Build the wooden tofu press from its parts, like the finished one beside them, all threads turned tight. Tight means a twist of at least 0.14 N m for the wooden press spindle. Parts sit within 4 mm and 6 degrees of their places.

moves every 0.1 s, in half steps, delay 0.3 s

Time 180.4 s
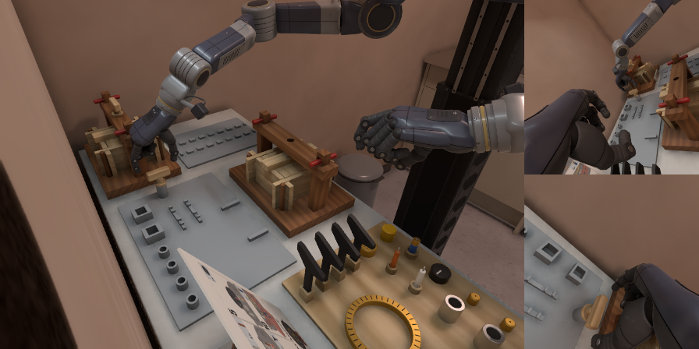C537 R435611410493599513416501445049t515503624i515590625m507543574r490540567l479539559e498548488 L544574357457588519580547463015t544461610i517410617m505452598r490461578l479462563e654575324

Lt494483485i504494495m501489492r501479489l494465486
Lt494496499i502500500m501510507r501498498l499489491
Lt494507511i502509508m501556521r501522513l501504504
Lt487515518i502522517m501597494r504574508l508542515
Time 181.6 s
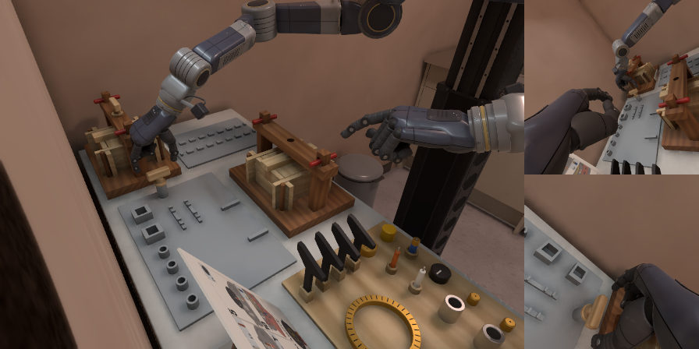C537 R435611410493599512416501445049t515503624i515590625m507543574r490540567l479539559e498548488 L544574357457588519580547463000t534419594i529390621m505460565r490464563l478463557e654575324

R502526501t500504500i500494500 L497512545512476474500
R502522501t500504500i500495500 L497518560512474474500
R501514502t500504500i500495500 L498520570512476474500
Rt500504500i500495500 L497522576512476474500
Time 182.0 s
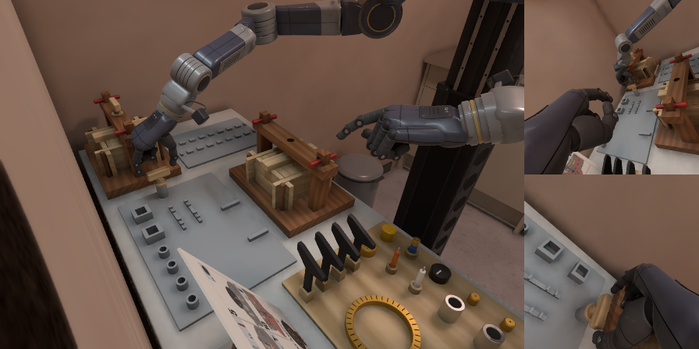C537 R435615410493599513416501446039t515509624i515583625m507543574r490540567l479539559e498550487 L543576363467592520589538475000t532422595i529390621m505460564r490463559l478462555e651567320

R502500501t500501500i500499500r500500499 L497524576512474474500
R502500501t501508500i501492500m500500499r500500498l500500499 L497524576514474475500
Rt501516499i502485498m500500497r500500497l500500497 L497524574514474475500
Rt501520497i502480496r500500497 L497524574512474474500e376484506
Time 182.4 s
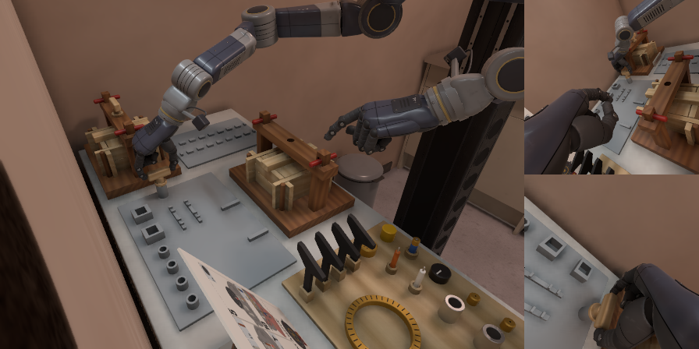C537 R435617410493599513416501446035t515511624i515579625m507543574r490540567l479539559e498551487 L543580377479595523597523492000t532422595i529390621m505460564r490463559l478462555e640561315

Rm500500497r500500497l501501497 L496524570512474474500e380486517
R502496501t501522497i502479496m500500497r500500497 L499524562514474475500e395496530
R502478501m500500497r500500497l501501498 L499522548514476475500e421502529
R504456501m500500497r500500497l500500498 L499516531512478474500
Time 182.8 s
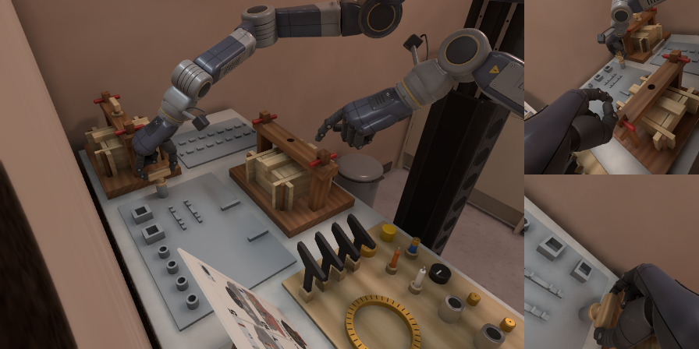C537 R435617410493599513416501446033t515512624i515577625m507543571r490540563l479540556e498551487 L542587394495595530599501515000t532422595i529390621m505460564r490463559l478462555e607557315

R504444501499498502500 L502508515506486485500
R508446500499492502500m500500497r500501497l500500498
R520456502500480500500e501480517
R537464502500470500500m500500497l500501498e504482528 L504498499500500500500
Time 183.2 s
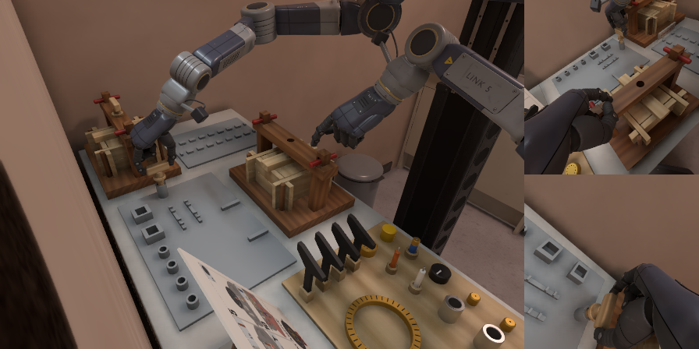C537 R435610410492599512416500446033t515512625i516577625m507543567r490540559l479540553e498548488 L542590402505593537594483530000t532422595i529390621m505460564r490463559l478462555e594558320

R552468507500464500500m500501498r499501499e510488545
R567468507500462500500e511492543
R573464507500464500500e514490546
R577464508501464498500m500501499r500502499
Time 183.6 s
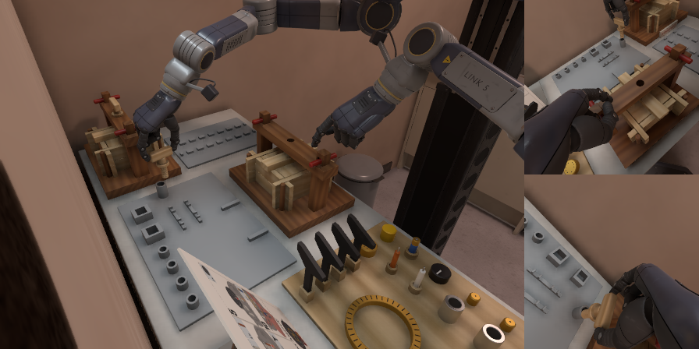C537 R440602410490599511426500433033t515512625i516578625m507544564r490541557l479541551e499544492 L543590402505593537594483530000t532422595i529390621m505460564r490463559l478462555e594557320

R577468508501464498500 L502500501
R576468505501464498500
R577470508501462498500e514494531
R577468508500462500500e514494529
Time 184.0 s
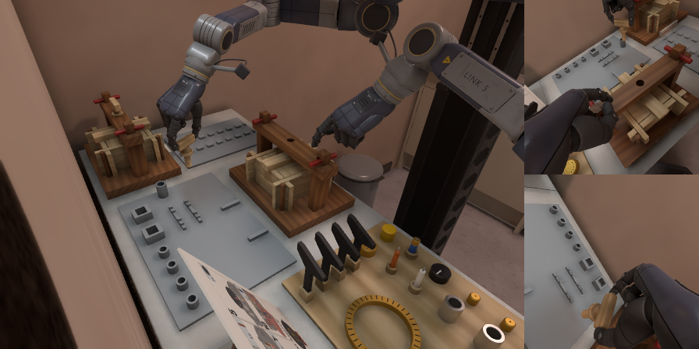C537 R458594412487599507451500413034t515512625i516577625m507545563r490543556l478541551e503542505 L543590402505593537594483530000t532422595i529390621m505460564r490463559l478462555e594558320

R577468508500464500500e513496527
R577472506501464498500e510502517
R577472506501464498500e510504517
R577470506499464498500e510506517
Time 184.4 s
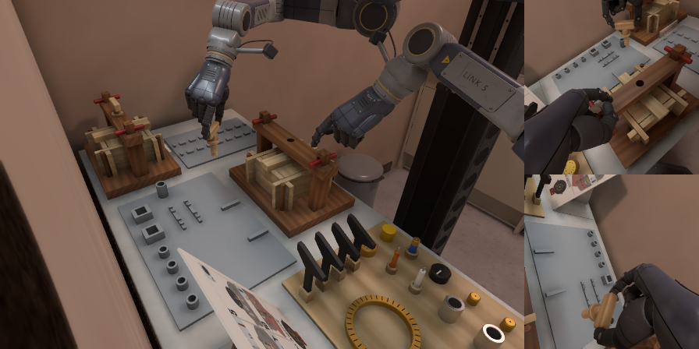C537 R472588413485599504474500403034t515512625i516577625m507545563r490543556l478541551e506541511 L542590402505593537594483530000t532422595i529390621m505460564r490463559l478462555e594558320

R577472508501464498500e507502512
R577472508501462498500e504502507
R577472508500462500500t502522496e503500505
R577474508500464500500
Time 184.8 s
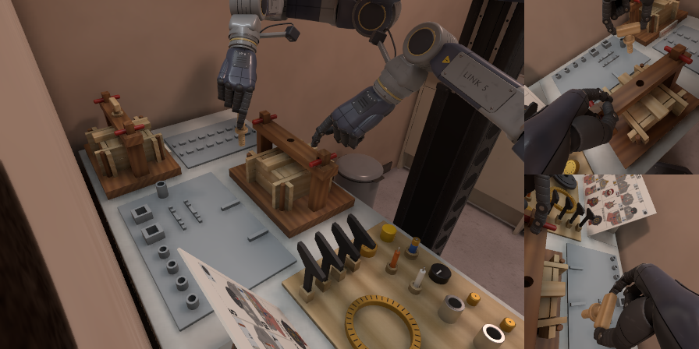C537 R491581415485599499505500400034t515512625i516577625m507545563r490543556l478541551e509541516 L542590402505593537594483530000t532422595i529390621m505460564r490463559l478462555e594558320

R573476507501464498500
R567478505501464498500
R553484505501464498500
R537492502501466498500e490510485
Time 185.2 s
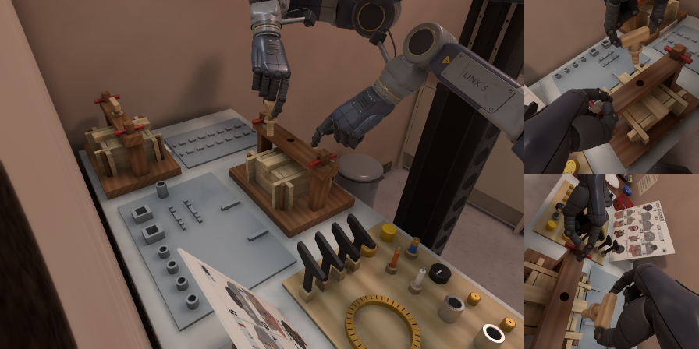C537 R505576416485599496529500404034t516513624i516578625m507545563r490543556l478541551e510542517 L542590402505593537594483530000t532422595i529390621m505460564r490463559l478462555e594558320

R518496501500478500500e494504492
hold
hold
hold
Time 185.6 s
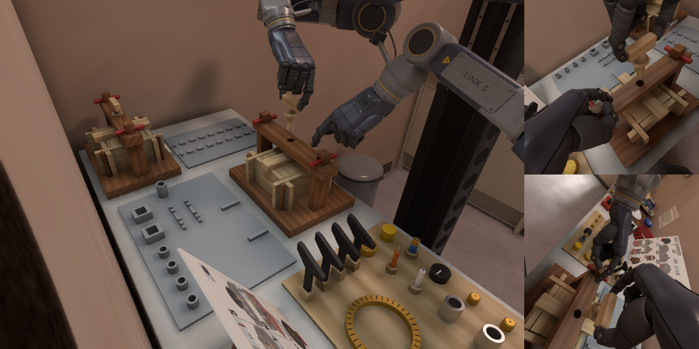C537 R515573417487599492554500416034t516513624i516578625m507545563r490543556l478541551e508544515 L542590402505593537594483530000t532422595i529390621m505460564r490463559l478462555e594558320

R504498499496502499500
R505500497494502498500
R504504499
R504508501
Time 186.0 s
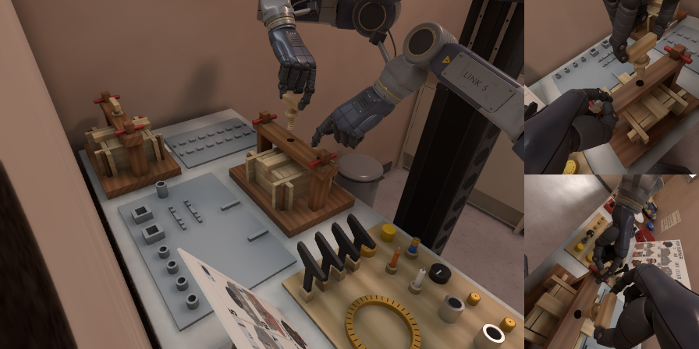C537 R515573417488599491554500416034t516513624i516578625m507545563r490543556l478541551e508544515 L542590402505593537594483530000t532422595i529390621m505460564r490463559l478462555e594558320

R502514501
R502522501
R504536501
R504544501e507522506
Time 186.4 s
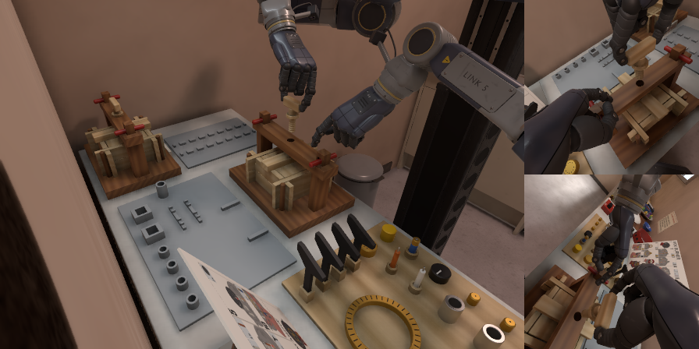C537 R516575416488599489553497415034t516513624i516578625m507545563r490543556l478541551e509546516 L542590402505593537594483530000t532422595i529390621m505460564r490463559l478462555e594558320

R502536501e505512506
R502520499e502512501
R502508499e500506500
hold
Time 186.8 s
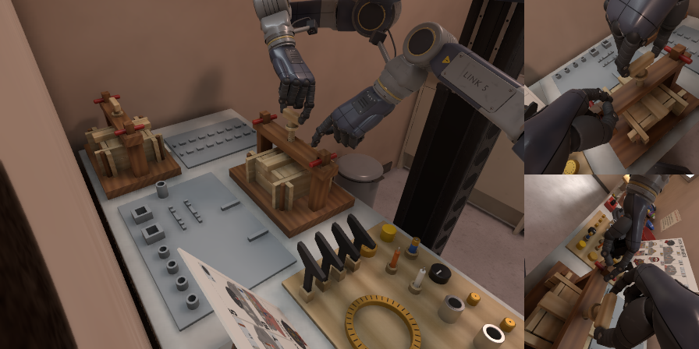C537 R516583416488599490553497415034t516513624i516578625m507545563r490543556l478541551e510550517 L542590402505593537594483530000t532422595i529390621m505460564r490463559l478462555e594558320

hold
hold
Rt501511499i500489498 L495510509
Rt499500500i500499500 L489520518502500499500
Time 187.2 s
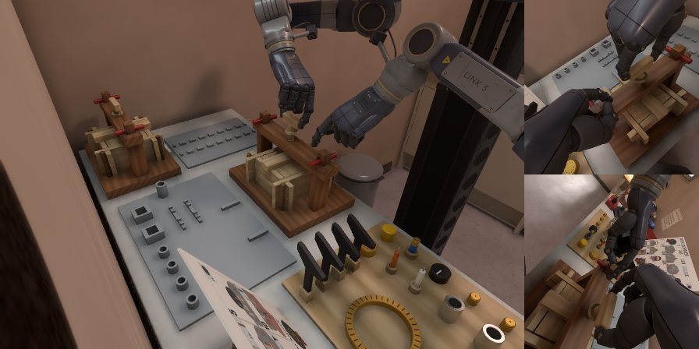C537 R516585416488599490553498415034t515513624i516578625m507545563r490543556l478541551e510551517 L542590402505593537594483530000t532422595i529390621m505460564r490463559l478462555e594558320

Rt500499500i500502500 L488520519
R501500502501500498500t500498500i500503500 L492516514
R505498510510500488500t500497500i500503500 L499512510499500502500
R510498517516498480500t500493500i500508500m500499503r500499502l500499501 L503510505
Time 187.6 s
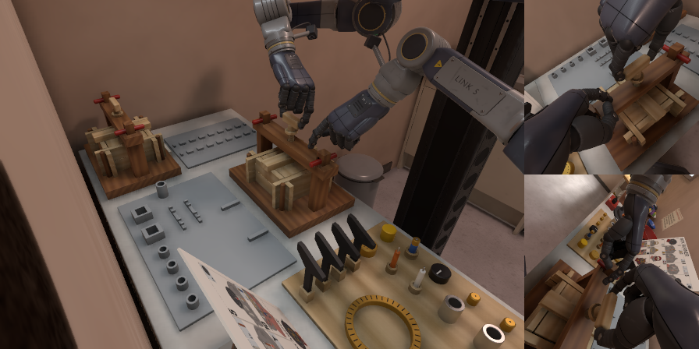C537 R516585416488599490553498415036t515511624i515579625m507545563r490543556l478541551e510551517 L541593405506592538594482530000t532422595i529390621m505460564r490463559l478462555e592559322

R510496524513498483500t500493500i500510500m500499506r500497503l501497503 L504508501
R504498528m500500506r500498506l500498505 L504510501
R496498528502500499500i500502500m500500506r500499504 Li499501501
R490500520m500499505l500500502 L503508503
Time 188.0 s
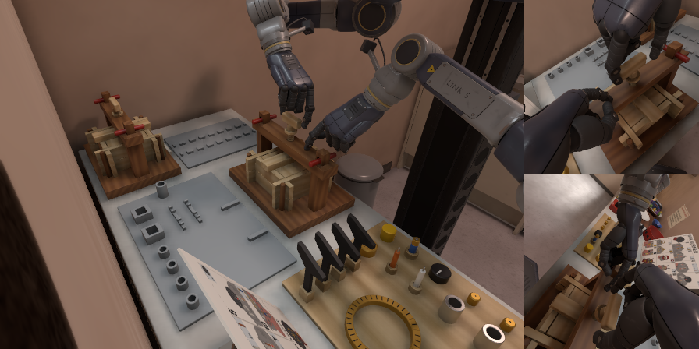C537 R518585420499600498554499416046t515505624i515589625m507544566r490541558l478540552e509550516 L540596406504592538594483530000t532422595i530389621m505460564r490463559l478462555e591561323

R481500494m500499504r500500502l501500502
R471500471e479492471 Li498502501
R462500474r500500502l501500502e480490469 Li498503501
R455502491m500500501r500500502l500500502e490496485
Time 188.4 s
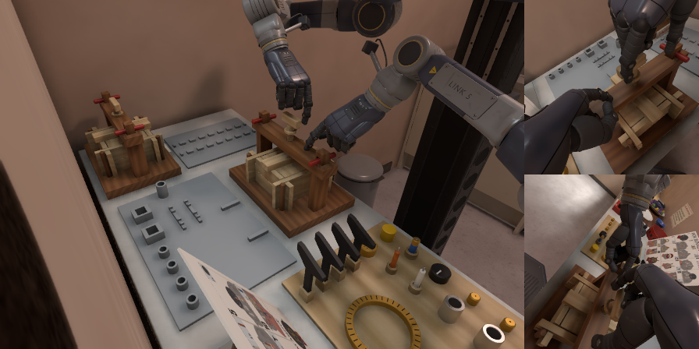C537 R515585423500600499554499416049t515503624i515591626m507543573r490540562l478539556e511551518 L540596407503593538594485530000t532422595i530388621m505460564r490463559l478462555e591562323

R456500516500498500500i499499500r500500502e500502500 Li498505502
R465500536500494500500r500500502e507504510 Li497506503
R485500546499492502500i499496500e516506523 Li497506503
R505502547499492502500e521506529 Li496505502
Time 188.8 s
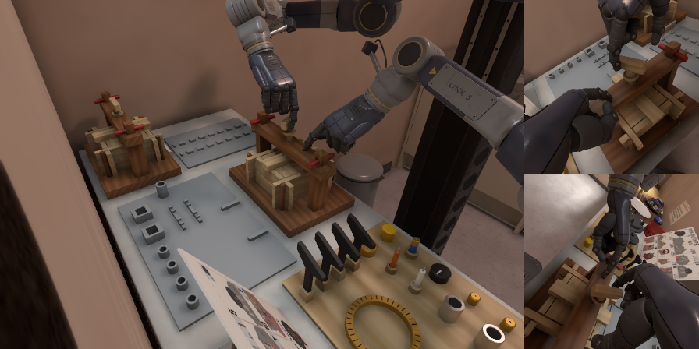C537 R506585421500600499555499416050t515503624i515593625m507543574r490540565l478539559e508550514 L540596406503592538594485530000t532422595i530387620m505460564r490463559l478462555e591562323

R527502537500492500500i500496500e521506529 Li496503501
R541500522501492498500i501497500
R548500501502492501500 Li497503501
R545502480500492500500i502500500
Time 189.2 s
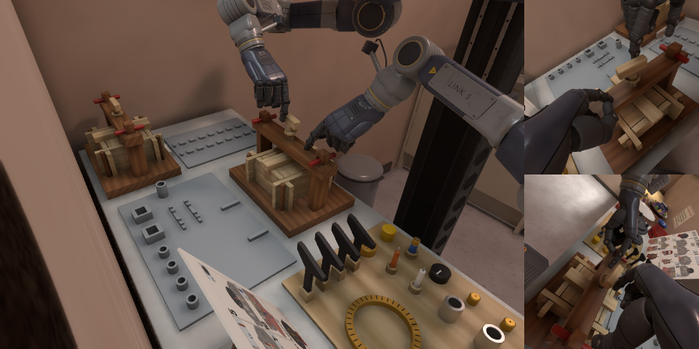C537 R506585430499600499559499419049t515503624i513590625m507543574r490540566l478539559e512551520 L540596407503593538594485530000t532422595i529390622m505460564r490463559l478462555e591562323

R531502459500490500500i502502500
R513502450500492500500
R487500450500492500500i500504500e467488449
R468500459500492500500i499504500e473488457 Li498505501
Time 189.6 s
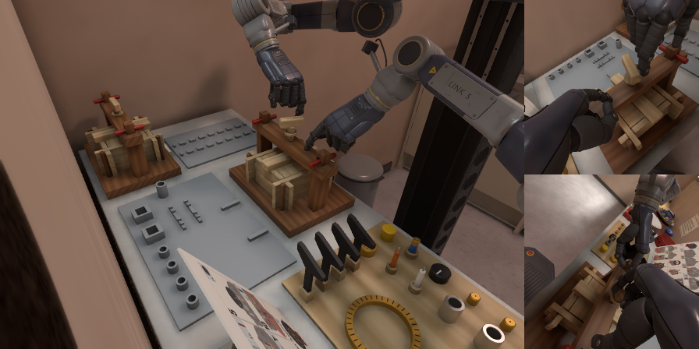C537 R514586428500600499564499423047t515503624i515586625m507543574r490540566l478539559e513552520 L540596407503593538594485530000t532422595i528390621m505460564r490463559l478462555e591562323

R457500477500494500500i499504500
R452500499500494500500
R458500521500492500500 Li497506502
R470500537499492502500i499498501 Li497506502
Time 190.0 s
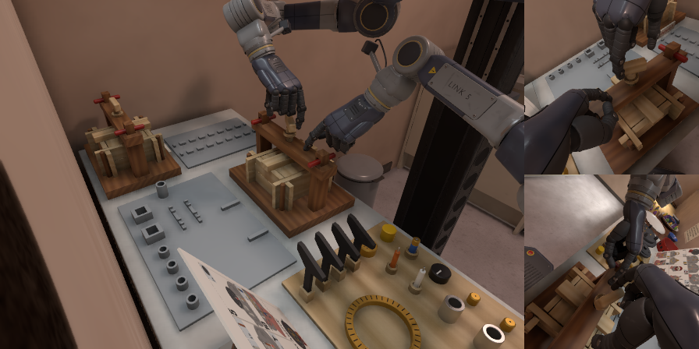C537 R510586419500600499568499427049t515503624i516591625m507543574r490540566l478539559e506551510 L540596406503593538594485530000t532422595i529389621m505460564r490463559l478462555e591562323

R491500545499492502500i499496501e514500529
R512502545500492500500i500495501e516500530 Li497506502
R532502534500492500500i501495500e516504525 Li496506502
R545502517500492500500i501497500 Li496506502
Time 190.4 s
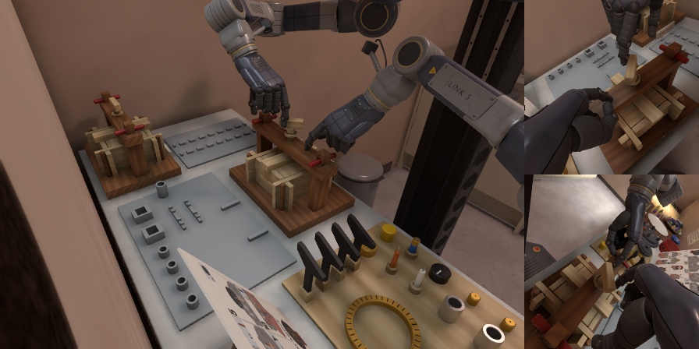C537 R502586425500600499573499432051t515503624i514594625m507543574r490540566l478539559e506551511 L540596407503592538594485530000t532422595i529391621m505460564r490463559l478462555e591562323

R548502493502492501500i501499500
R541500472502492501500i501501500 Li497505502
R525500455500492500500i501503500
R507500448500492500500i500504500e473492450 Li498505502
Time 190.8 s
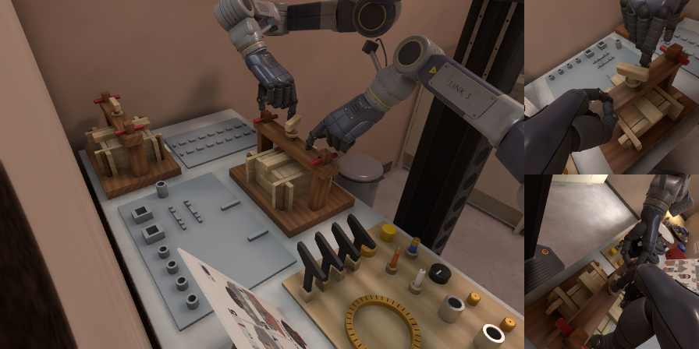C537 R510587429500600499577500436047t515503624i514586626m507543574r490540566l478539559e509552515 L540596407502593538594485530000t532422595i528392622m505460564r490463559l478462555e591562323

R485500452500492500500i500505499e473488449 Li498504502
R465500463500492500500e479492457
R454500485498492499500e487498467
R451500504500492500500i499500500e494494486
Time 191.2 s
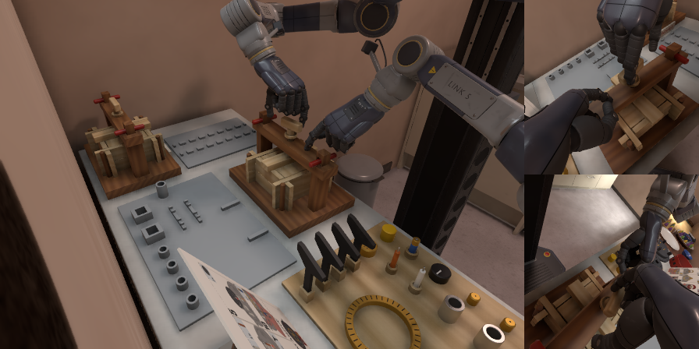C537 R512587420500600500580500440048t515503624i516589626m507543574r490540566l478539559e505552508 L540596407503593538594485530000t532422595i529390621m505460564r490463559l478462555e591561323

R461500526500494500500
R476500541500494500500i499497501
R499502548499492502500i500495501
R521502543499492502500i500495501 Li496505502
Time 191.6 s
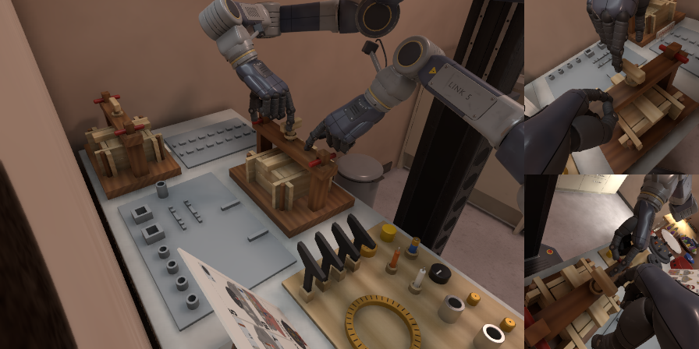C537 R502587418500600499584499445051t515503624i515594625m507543574r490540566l478539559e502550501 L540596407503593538594485530000t532422595i529390622m505460564r490463559l478462555e591562323

R538502528500492500500
R547502510502492499500i501499500e505498512
R548502487502490501500 Li497504501
R539500466500490500500i501502500 Li498504501
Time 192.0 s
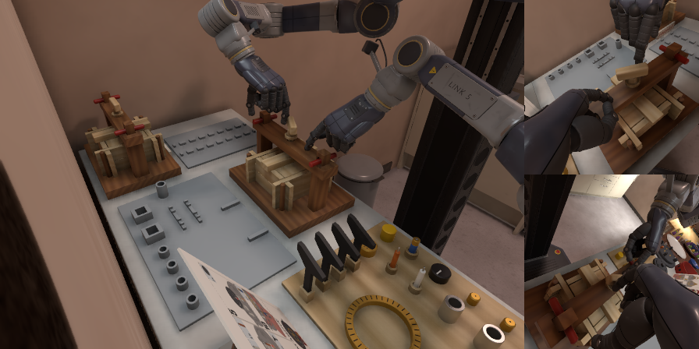C537 R504588427500600499587499450048t515503624i514588626m507543574r490540566l478539559e505552508 L540596407503593538594485530000t532422595i528391622m505460564r490463559l478462555e591562323

R520500452500492500500i501503500
R499500448500494500500i500504499
R478500454500494500500i500504499
R461500468500494500500e486490456
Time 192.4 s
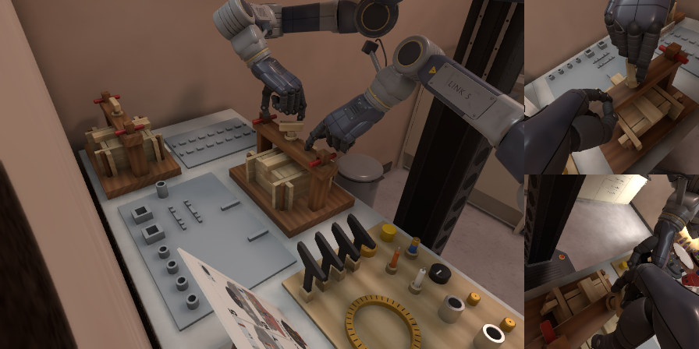C537 R512588422500600500590500457048t515503624i516587626m507543574r490540566l478539559e503552503 L540596407503593538594485530000t532422595i528390621m505460564r490463559l478462555e591562323

R452502492i499501500e493492479
R454502516i499499500e499492502
R469500537 Li497505502
R484500547i499496501 Li497505502
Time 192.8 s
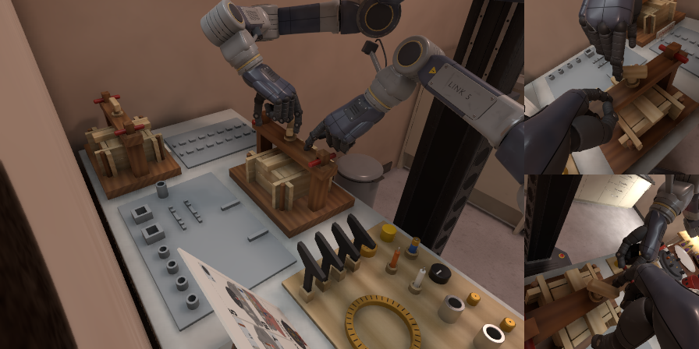C537 R506588415500600500592500460050t515503624i516593625m507543574r490540566l478539559e500551495 L540596406503593538594485530000t532422595i529389621m505460564r490463559l478462555e591562323

R507502548i500495501
R528502541
R543500525e513504533
R551500504i501500500 Li497504501
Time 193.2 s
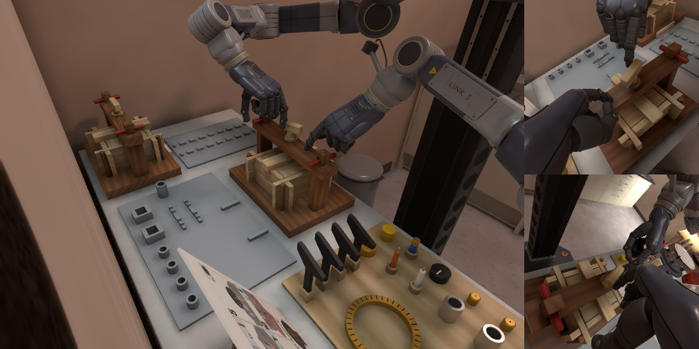C537 R500589422500600500591500460050t515503624i514592625m507543574r490540566l478539559e501550498 L540596407503592538594485530000t532422595i529390622m505460564r490463559l478462555e591562323

R547502480i501501500
R537502467i501503500
R521500477i501504500
R510500495i500504499
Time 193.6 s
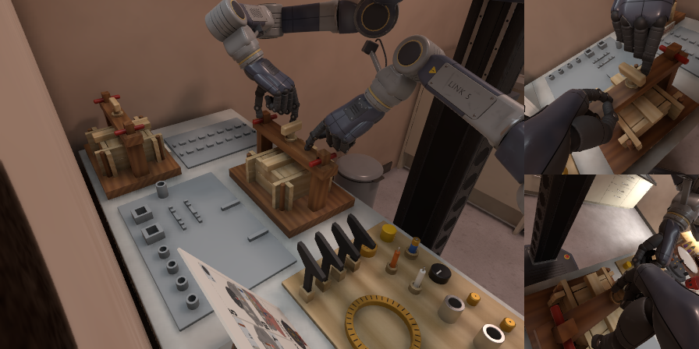C537 R509589426500600500592500460047t515503624i515587626m507543574r490540566l478539559e504552505 L540596407503593538594485530000t532422595i529390621m505460564r490463559l478462555e591562323

R510500503
R514498502i499503499
R517498492i499501500
R518500480i499499500e494494486 Li497505502
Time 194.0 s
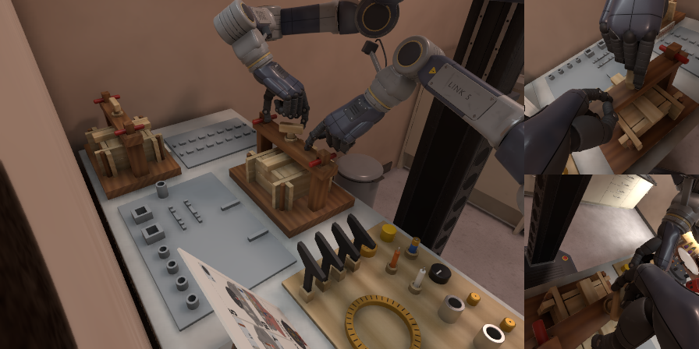C537 R513590423500600500592500460049t515503624i516590625m507543574r490540566l478539559e503553503 L540596407503593538594485530000t532422595i529390621m505460564r490463559l478462555e591562323

R512500472
R503498470
R499500481
hold
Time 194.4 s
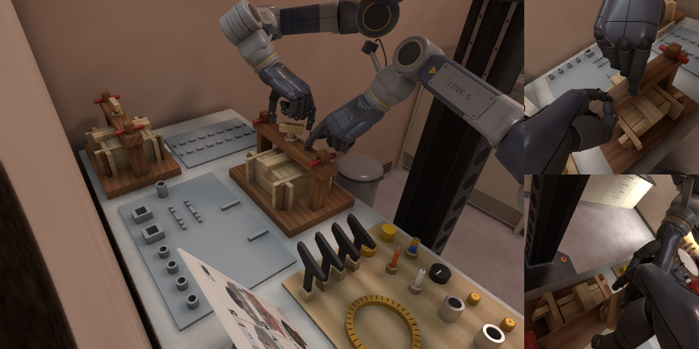C537 R516589420500600500592500460049t515503624i515591625m507543574r490540566l478539559e502553502 L540596407503593538594485530000t532422595i529390621m505460564r490463559l478462555e591562323

hold
hold
R502498501498484501500t500506500i500493500
R502498501498472501500
R502498501500480500500t500506500i500493500
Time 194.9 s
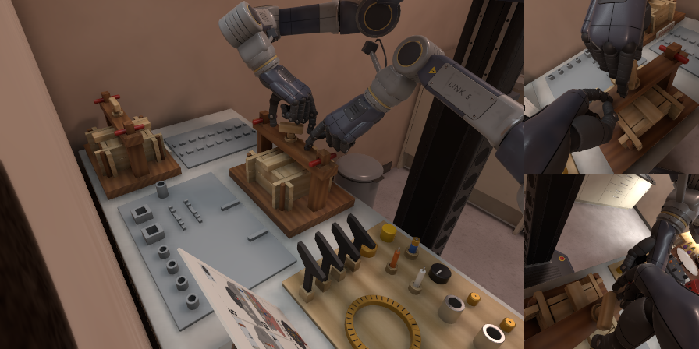C537 R516590417500600500592500460049t515503624i514590625m507543574r490540566l478539559e501552498 L540596407503593538594485530000t532422595i529390621m505460564r490463559l478462555e591561323

Rt500505500i500494500
Rt500505500i500494500
Rt500504500i500495500
Rt500499500i500499500
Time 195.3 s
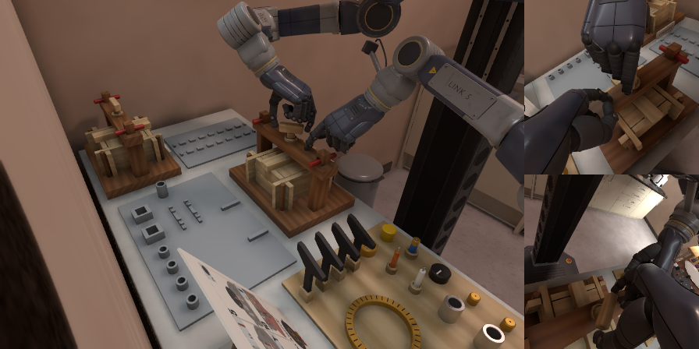C537 R516589417500600499596500472040t515509624i514583625m507543574r490540566l478539559e500552495 L540596407503593538594485530000t532422595i529390621m505460564r490463559l478462555e591561323

Rt501510499i502489499m500500499r500500499
Rt502521497i503478496m500500497r500500497l501501498
R500500500500506500500t502529495i503471494
R500500500500536500500m500500497r500500497l501501497e509502532
R502500501500570500500t502530494i503470493m500500497r500500497
R501502502500584500500m500500497r500500497l500500498e530500577
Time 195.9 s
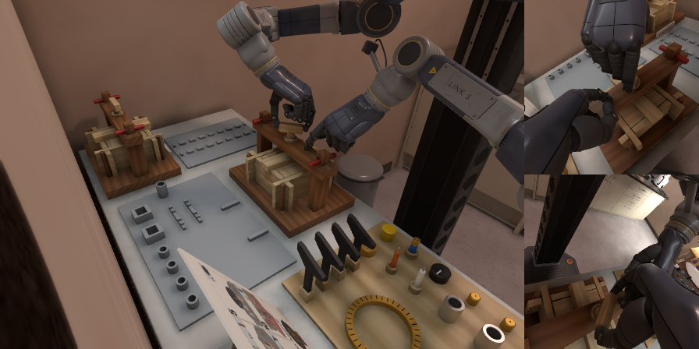C537 R516589417500600499596500473033t515513624i515579625m507543573r490540565l479539559e500552495 L540596407503593538594485530000t532422595i529390621m505460564r490463559l478462555e591561323

R500502500498582499500m500500497r500500497l500500498
R500500500498566499500
R500500500500546500500t506530494m500500497r500501497l500501498
R500500500500534500500e512490522
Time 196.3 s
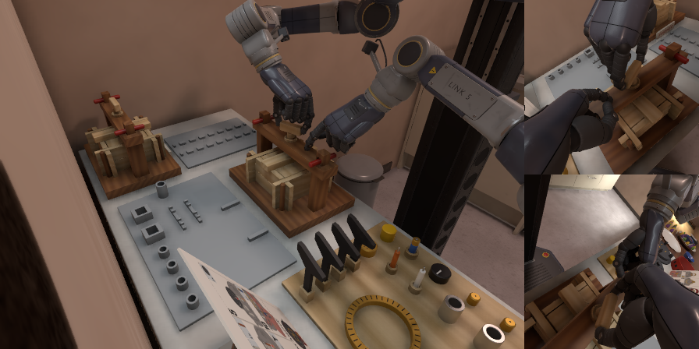C537 R516589417500600499571500429032t513514624i514578625m507543569r490540561l479540555e506552509 L540596407503593538594485530000t532422595i529390621m505460564r490463559l478462555e591562323

R500500500500526500500m500500497l500501498
R500502500500520500500t508530494m500501498r499501498l500501498
R499502502500516500500 Li496506502
R499500502500510500500t512530494m500501499r500501499
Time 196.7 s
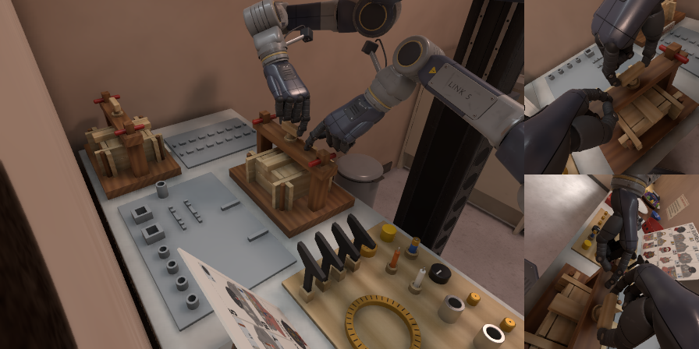C537 R516589417500600499546499411032t511514624i515578625m507544566r490541558l479541553e509552514 L540596407503593538594485530000t532422595i529389621m505460564r490463559l478462555e591562323

hold
Rt514530494r500501500
Li496507503
Rt516530494
